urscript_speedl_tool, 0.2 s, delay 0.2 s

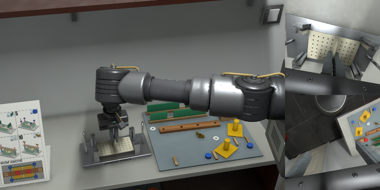R 604 615 1086, 0 100 0, -100 0 1, 110. L -119 998 1082, 0 100 0, -97 0 -25, 4. Base. Camera 1066, 0 59 81, 100 1 0

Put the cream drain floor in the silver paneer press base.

speedl(in_tool([0.000, 0.000, 0.000, 0.00, 0.00, 0.00]), a=5) # right
rq_move(0) # right
speedl(in_tool([-0.003, -0.004, 0.006, 0.00, 0.00, 0.00]), a=5) # left
rq_move(254) # left
set_base([0.000, 0.000, 0.00])
